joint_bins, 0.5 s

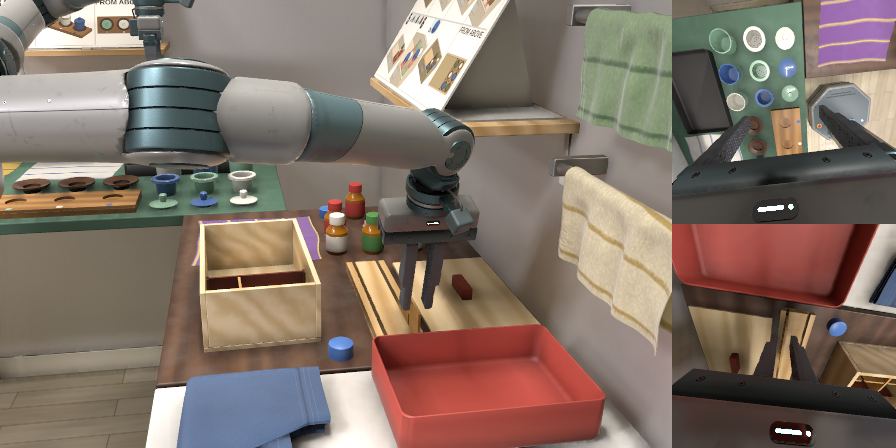R joints 98 32 -113 61 -62 71 -66, 764 -263 77, 1 24 -97, -100 4 0, 22. L joints 6 101 16 125 112 -102 38, 371 481 272, 0 0 -100, 0 -100 0, 128. Torso joints 625. Base. Camera 476 -1122 532, 18 92 -35, 98 -19 0

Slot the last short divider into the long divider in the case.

123 127 127 129 124 122 130 24 128 128 128 128 128 128 128 255 128 128 128 128
